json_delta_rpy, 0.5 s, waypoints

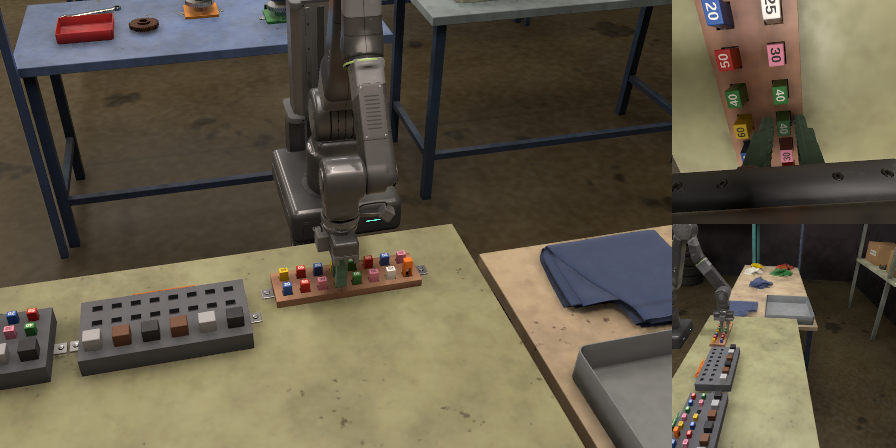R 429 -84 40, 0 0 -100, 100 -1 0, 21. Base. Camera 1478 -339 971, -78 18 -60, 23 97 0

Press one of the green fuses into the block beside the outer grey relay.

{"arm": {"position": {"x": -0.2, "y": 0.2, "z": 1.8}, "rotation": {"roll": -0.3, "pitch": -0.1, "yaw": 0.0}, "grip": 0.00}, "base": {"forward": 0.2, "left": -0.4, "turn_left": 0.0}}
